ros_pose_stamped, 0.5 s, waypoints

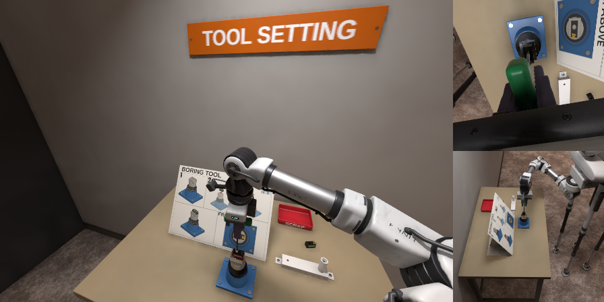R 624 -11 223, 1 0 -100, 98 -19 1, 17. Base. Camera 262 5 640, 91 5 -41, 5 -100 0
pose: {position: {x: 0.6236, y: -0.0110, z: 0.2229}, orientation: {x: 0.771, y: 0.637, z: 0.001, w: 0.003}}
gripper: {position: 0.0173}
base: {forward: 0.0000, left: 0.0000, turn_left: 0.000}

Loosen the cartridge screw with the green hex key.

pose: {position: {x: 0.6254, y: -0.0106, z: 0.2220}, orientation: {x: 0.315, y: 0.949, z: 0.000, w: 0.003}}
gripper: {position: 0.0001}
